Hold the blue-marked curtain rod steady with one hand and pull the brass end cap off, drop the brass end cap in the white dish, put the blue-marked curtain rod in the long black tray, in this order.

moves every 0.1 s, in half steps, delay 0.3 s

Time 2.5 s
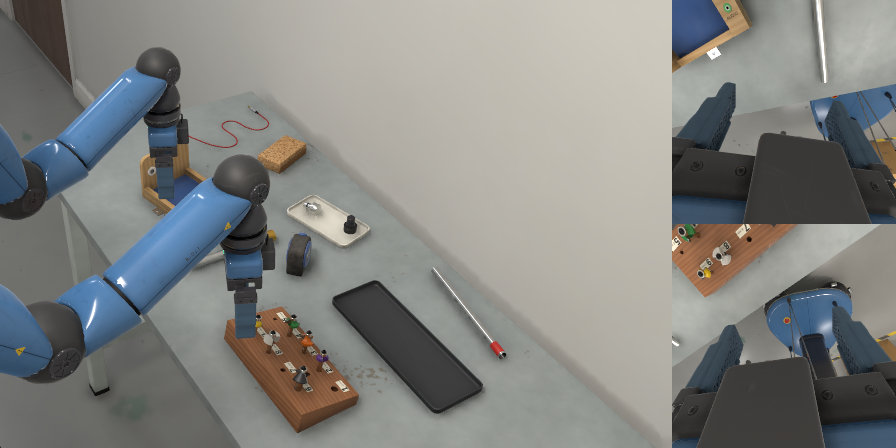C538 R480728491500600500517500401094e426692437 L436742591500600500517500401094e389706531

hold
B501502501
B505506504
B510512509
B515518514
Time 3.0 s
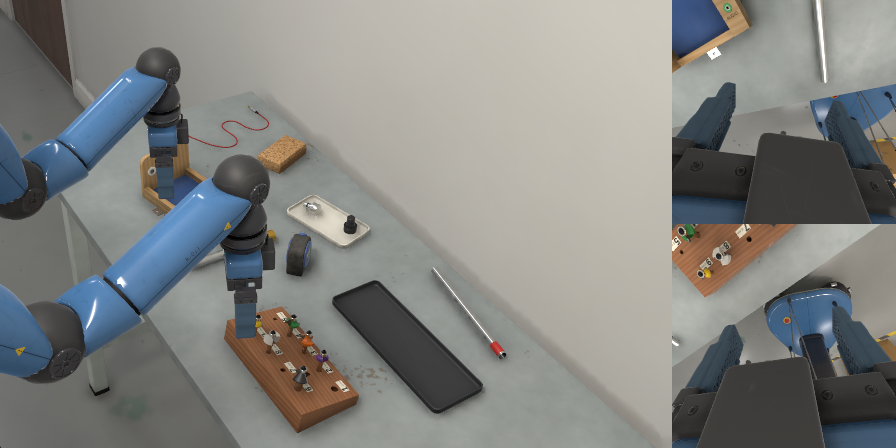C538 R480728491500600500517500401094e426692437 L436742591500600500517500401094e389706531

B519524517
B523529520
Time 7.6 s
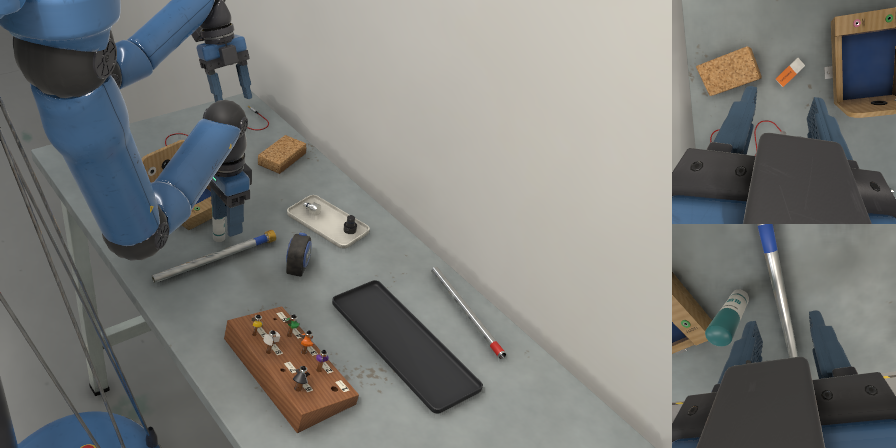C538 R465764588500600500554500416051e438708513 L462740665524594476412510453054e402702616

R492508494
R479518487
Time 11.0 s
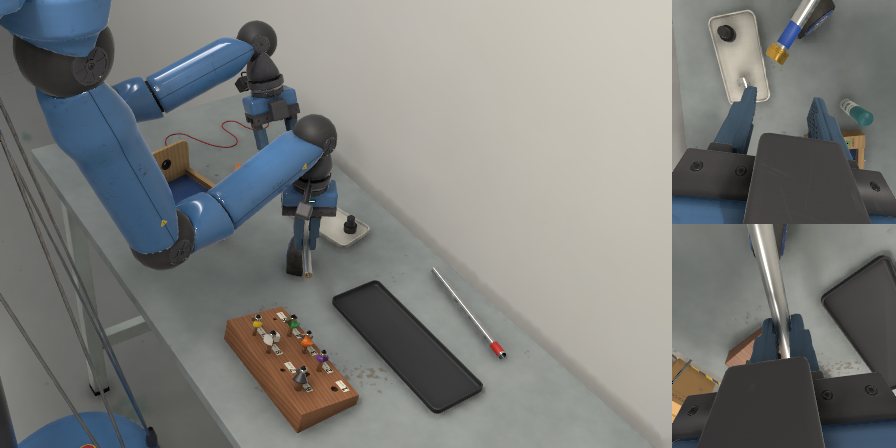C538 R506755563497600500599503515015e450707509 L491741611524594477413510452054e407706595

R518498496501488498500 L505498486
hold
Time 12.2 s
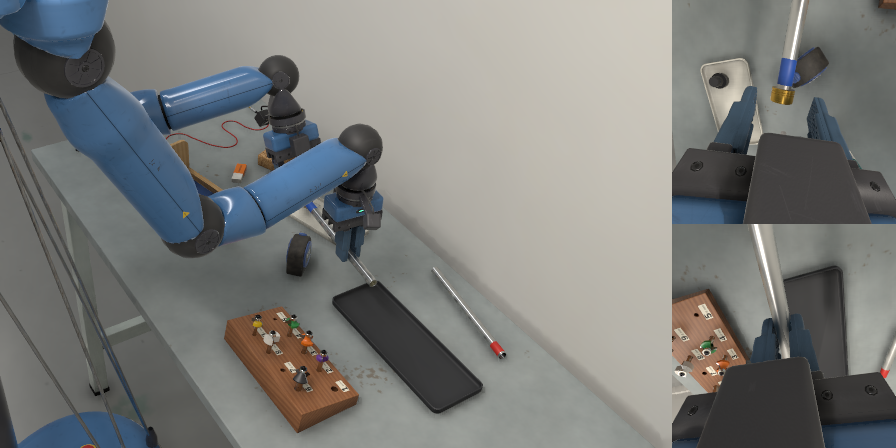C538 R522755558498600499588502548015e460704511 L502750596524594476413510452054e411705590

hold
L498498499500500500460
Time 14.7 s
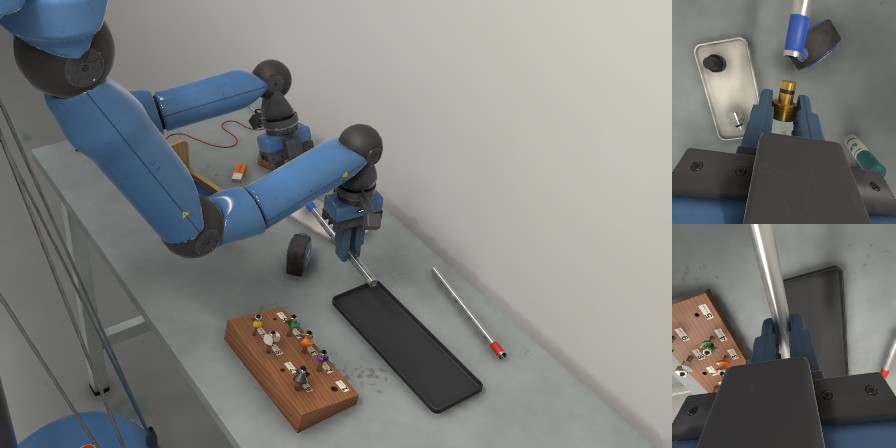C538 R522755558498600500588502548015e460704511 L498755603524594476413510452024e408706592

R520498480 L551518559522460511500
R541500461500496500500 L555534557521460513500
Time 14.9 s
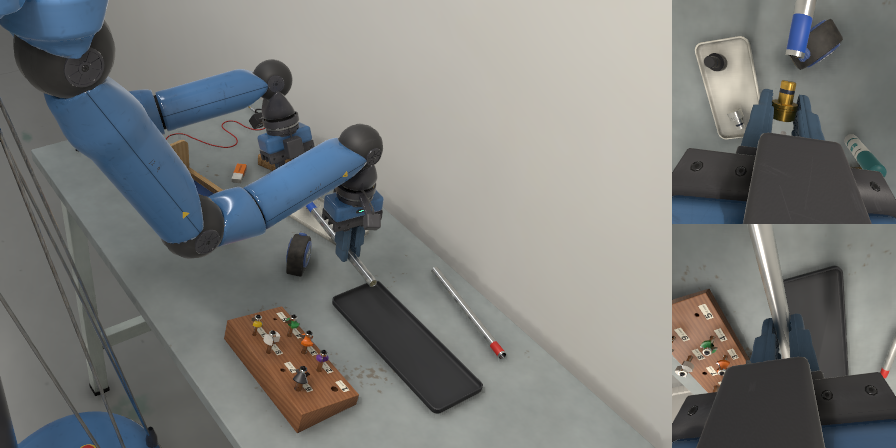C538 R522755558498600500588502548015e460704511 L499755604524594478414510450024e409706593

R560500442500496497500 L547548544516470509500
R572498429500494497500 L530542527509484504500
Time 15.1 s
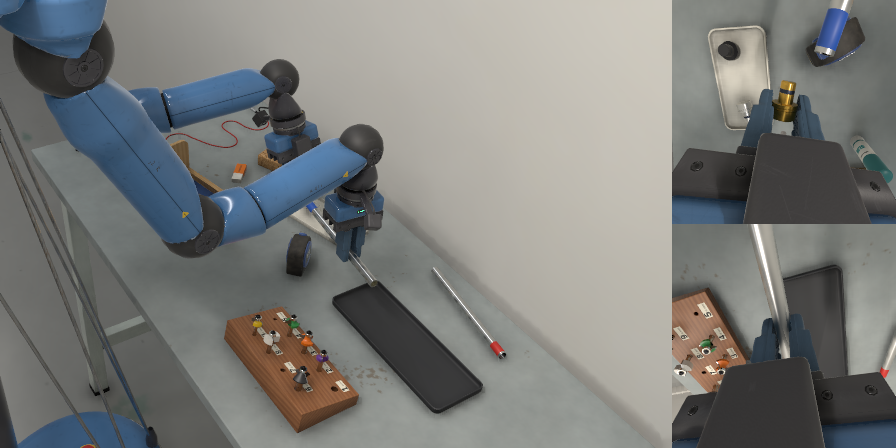C538 R523755558498600500587502549015e460704511 L502756609523596486420511441024e413704593

R578498421501494498500 L513528512504494501500
R578504421501494498500 L503514502502498501500
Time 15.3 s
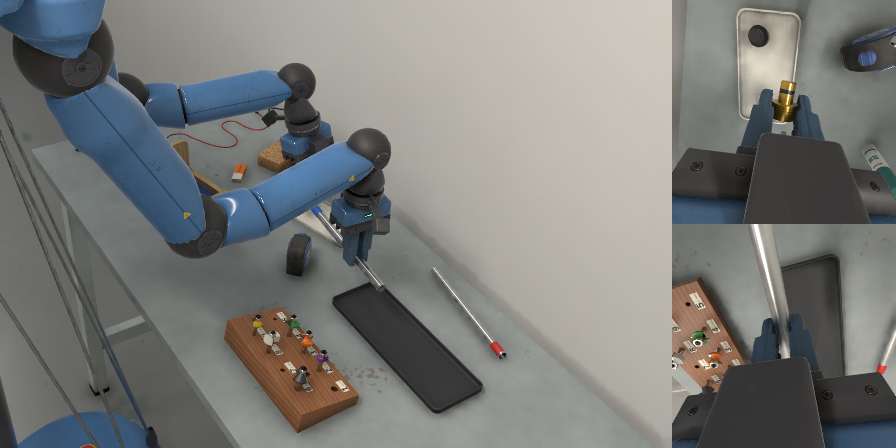C538 R527755554498600500587502550015e462703510 L509759616520598497430512430024e420700595

R576516424500494497500
R561538438
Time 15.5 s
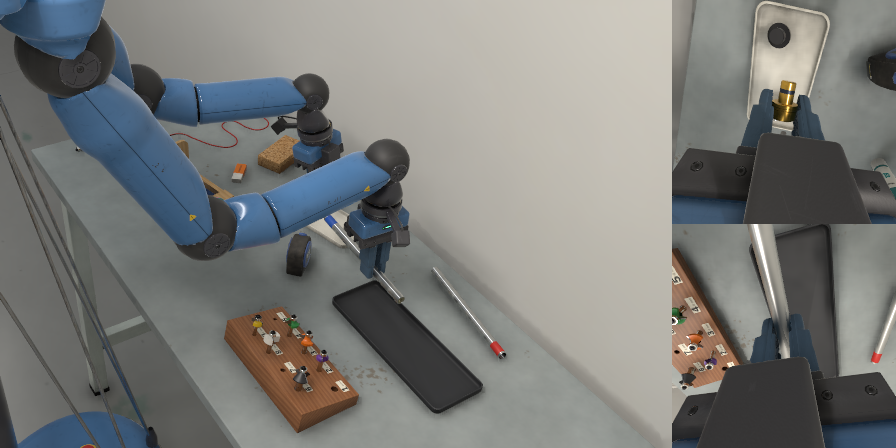C538 R535755546499600500586501552015e466702508 L513765619517598501434513426024e426697596

R545554456500498497500
R526550475500498497500
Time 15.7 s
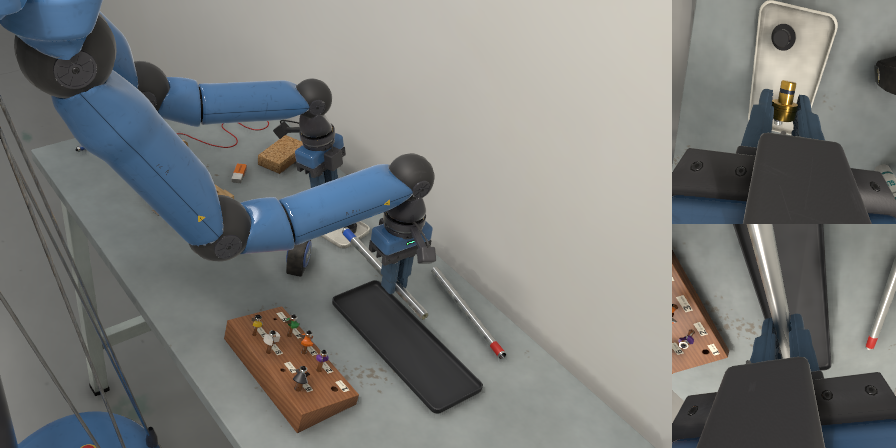C538 R544755537499600500584501554015e471700506 L513767619517599502435513425024e427696596

R510534490
R501514498
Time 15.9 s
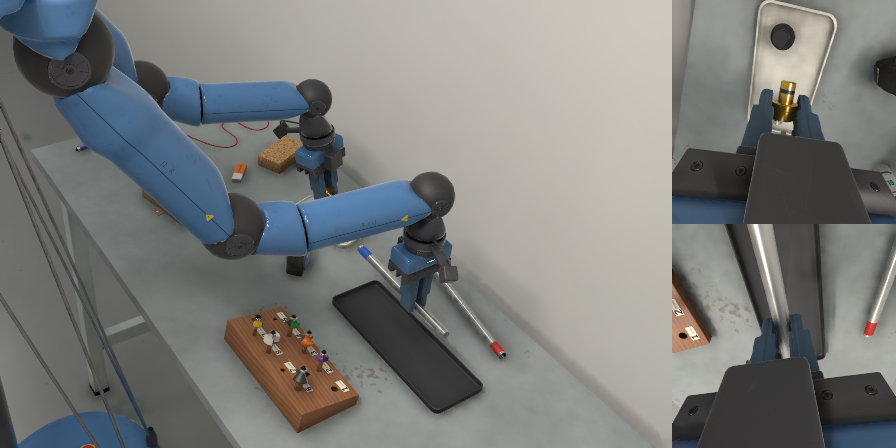C538 R551759529499600500584501555015e476697504 L513767619517599502435513425024e427696596

hold
R499498502
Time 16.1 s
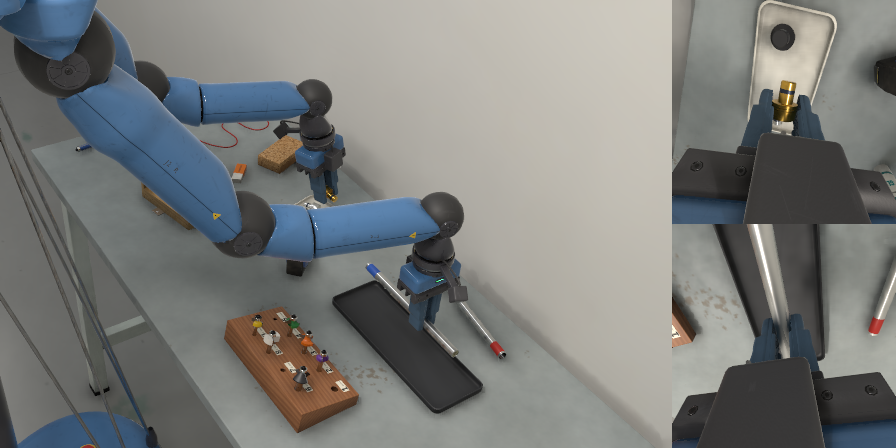C538 R555766526500600500583500556015e479696503 L513767619517599502435513425024e427696596

hold
L500500500
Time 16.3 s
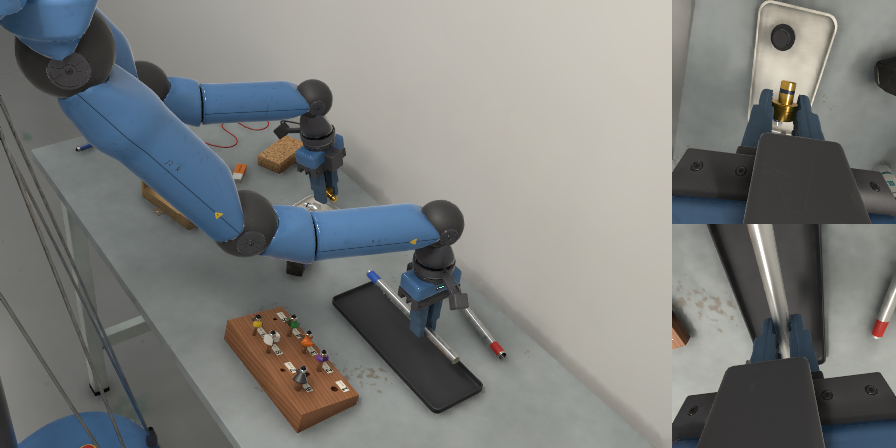C538 R555768526500600500583500556015e479695503 L513767619517599502435513425024e427696596

L502512501501498498500
L504528501501496498500
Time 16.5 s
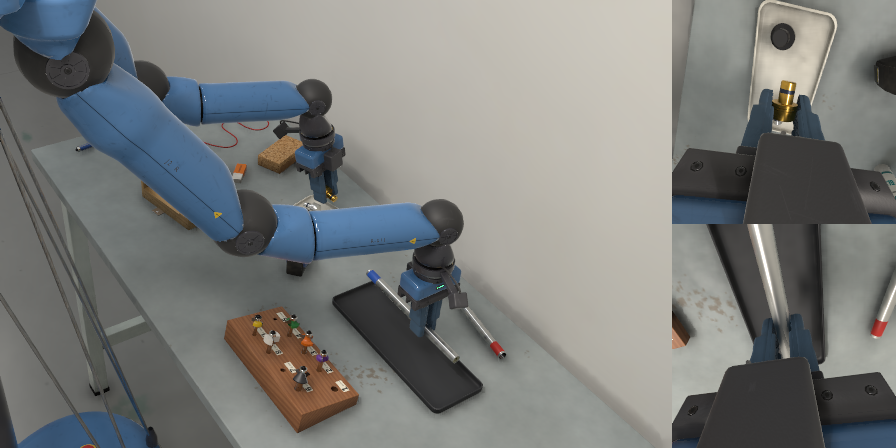C538 R555768526500600500583500556015e479695503 L513767619517599502435513425024e427696596

L509548502503496500500
L513560502504496498500
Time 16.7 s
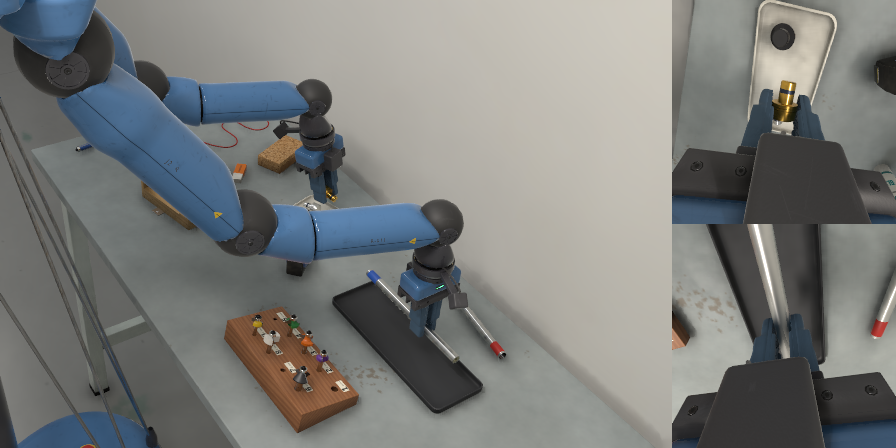C538 R555768526500600500583500556015e480695503 L513767619517599502435513425024e427696596

L509552502
L506534502501500498514
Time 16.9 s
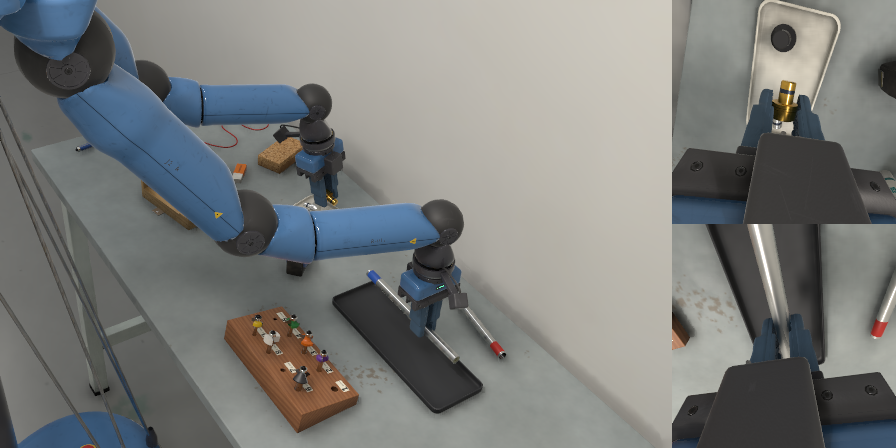C538 R555768526500600500583500556015e480695503 L514770619517598503436513424024e428695596

L503516500500500500510
R498498499
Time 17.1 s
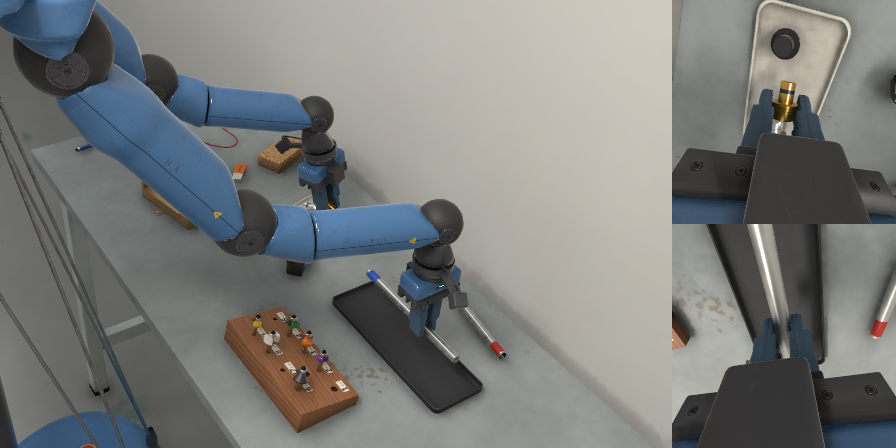C538 R555768526500600500583500556015e479695503 L515777620517598505437515424024e432692597

hold
hold
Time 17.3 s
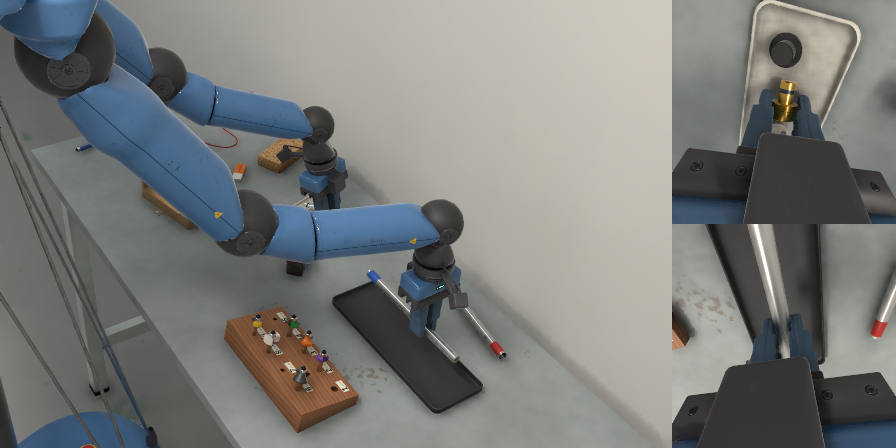C538 R555768526500600500583500556015e479695503 L516781620518598505437515424024e435689598

hold
L500498500
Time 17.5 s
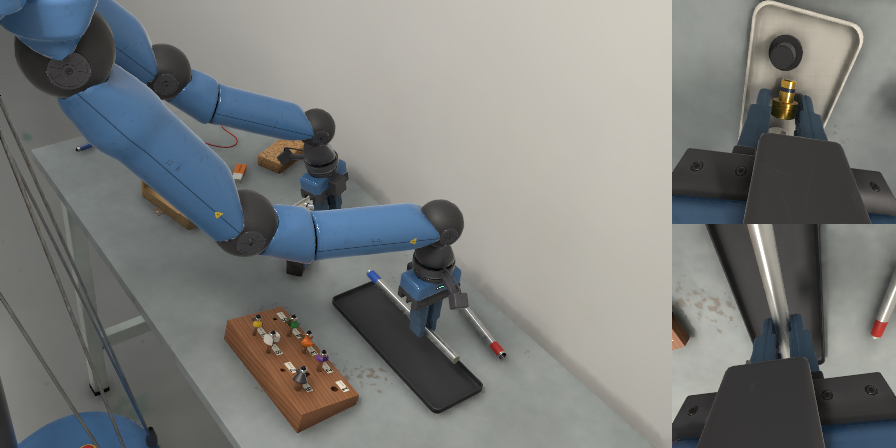C538 R555768526500600500583500556015e480695503 L516782620518598505437515424034e437688598

L497486500
R500500500 L494468498500500500536
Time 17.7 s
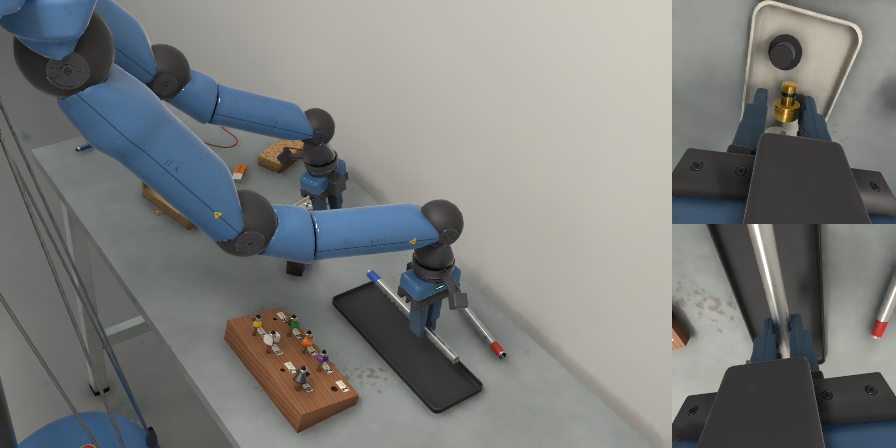C538 R555768526500600500583500556015e480695503 L516782620518598505437515424034e436688598

R497510500 L488442496
R496524499 L484420495
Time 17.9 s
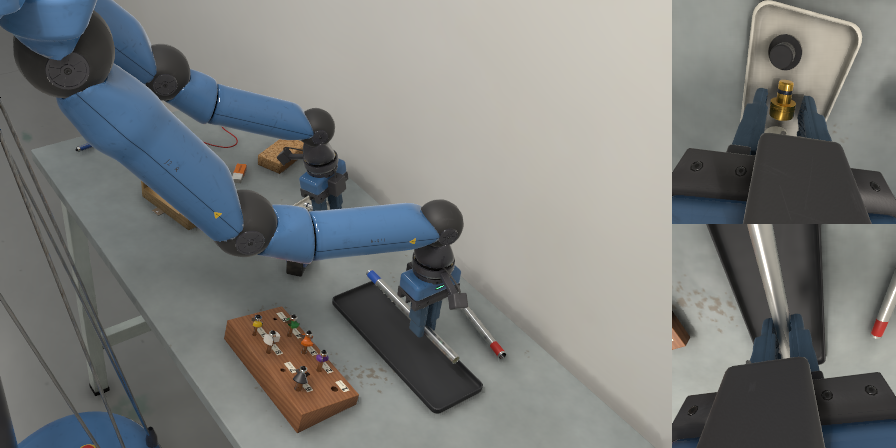C538 R555768526500600500583500556015e479695503 L516782620518598505437515424034e436688598

R496544499 L481408496
R496562499502500501500 L482406494
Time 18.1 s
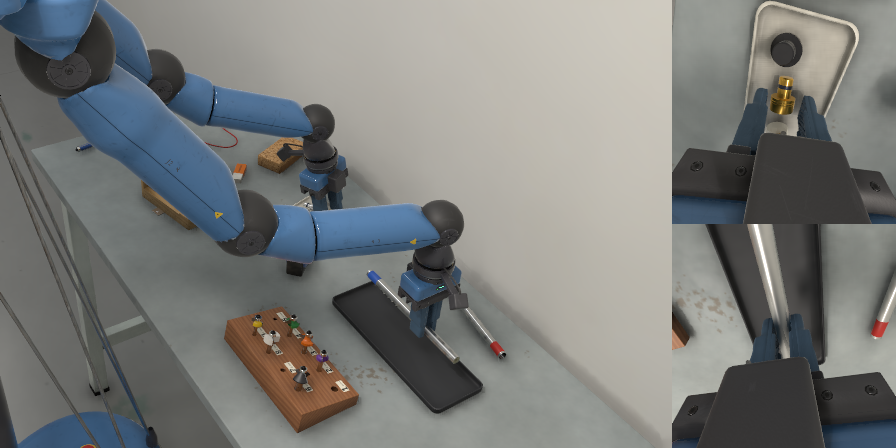C538 R555768526500600500583500556015e480695503 L515778620518598505437515424034e433691597

R496558499 L486426495
R500540500 L491454498
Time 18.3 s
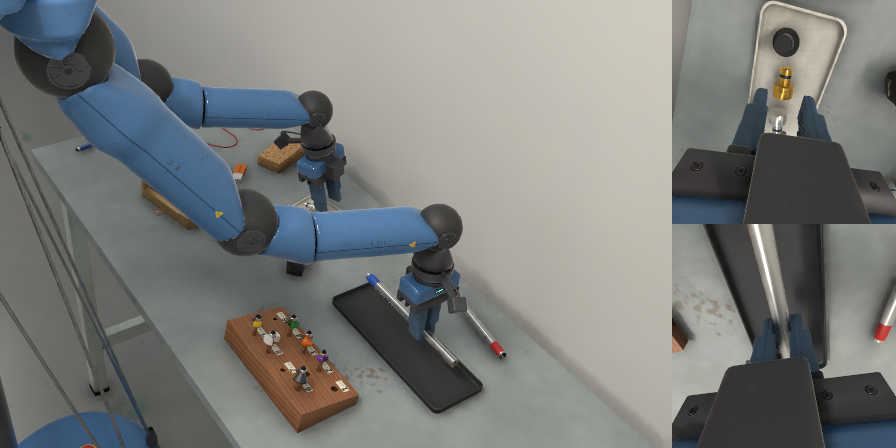C538 R555771526500600500583500556015e480695503 L514769619518598505437515424034e427696596

R500520500 L497476500
hold
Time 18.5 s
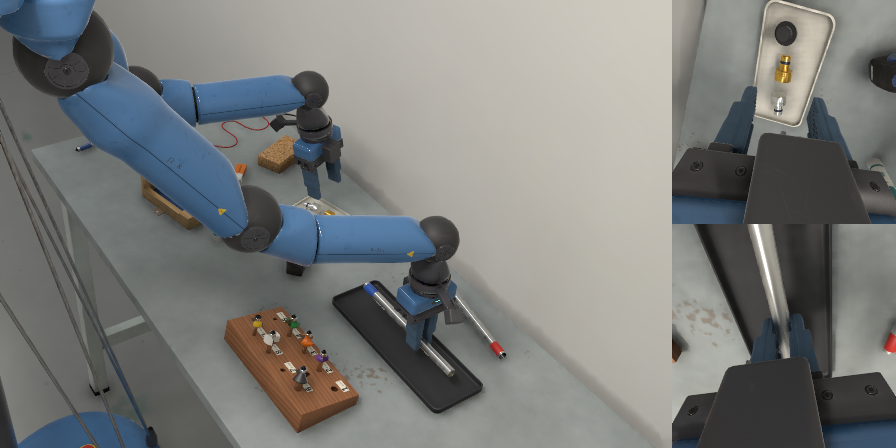C538 R554778526499600500583500556015e482693504 L512758619518598505437516424061e424698595

hold
hold
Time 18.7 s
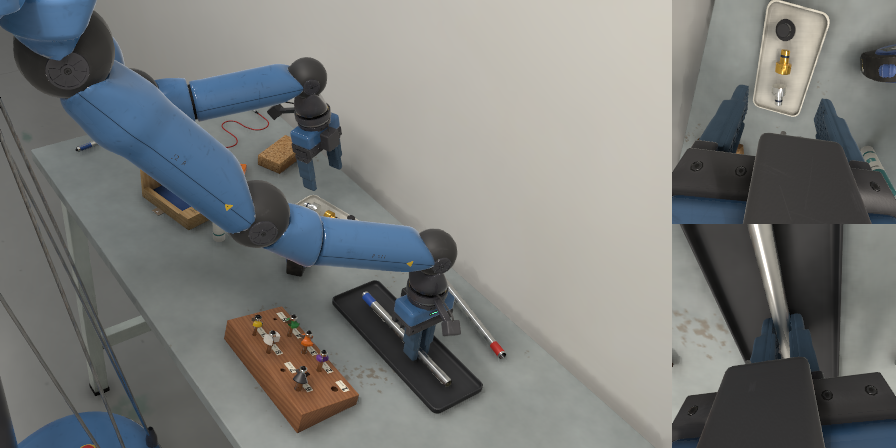C538 R554783526499600500583500556015e485691504 L511753618518598505437515424070e423699595

R501500498500500500517
hold
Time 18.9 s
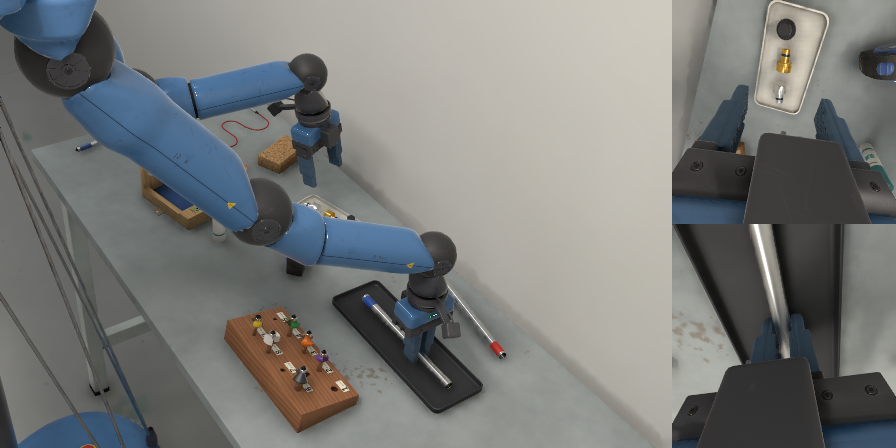C538 R554783526500600500583500556015e485691505 L511752619518598505437515424070e423699595

hold
hold
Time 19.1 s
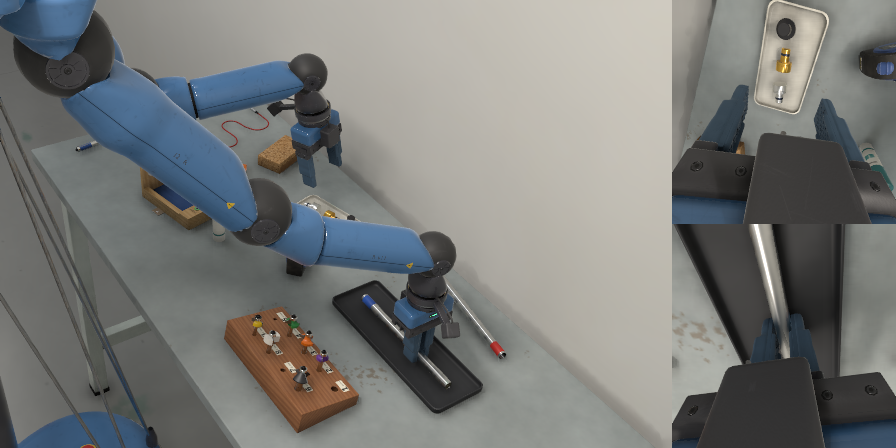C538 R554783526500600500583500556015e485691505 L511752619518598505437515424070e423699595

hold
hold
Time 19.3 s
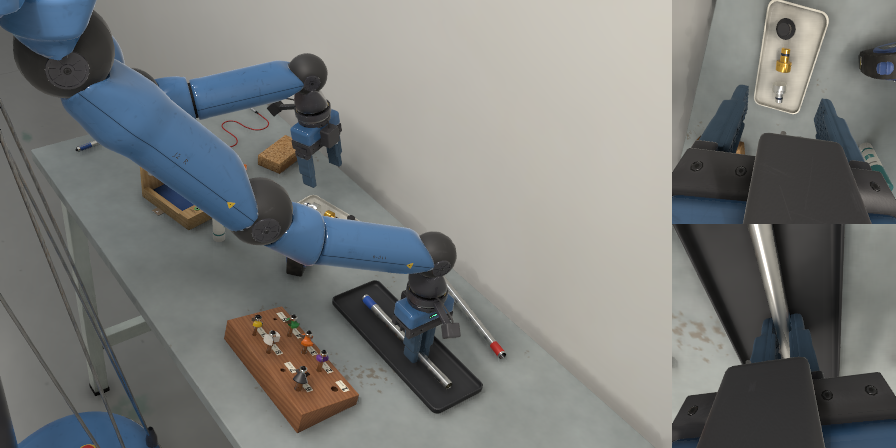C538 R554783526500600500583500556015e485691505 L511752618518598505437515424070e423699595

R497498500
R497486500
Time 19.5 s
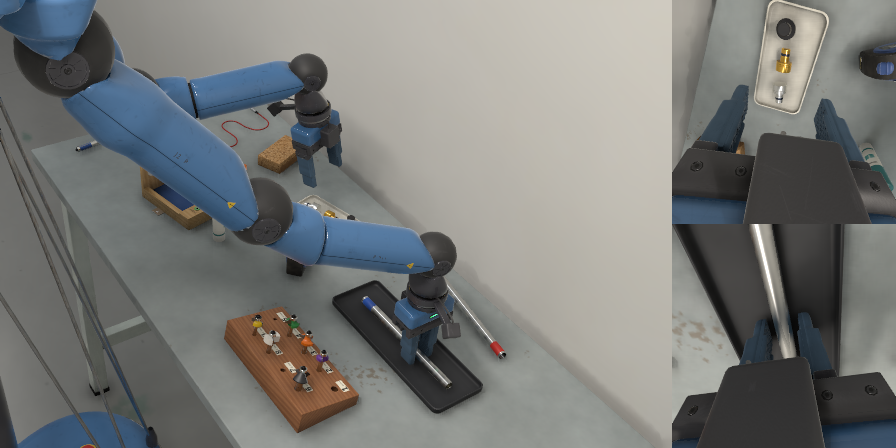C538 R554784526500600500583500556032e485691505 L511752619518598505437515424070e423699595

R500472500500500500538
R500444500
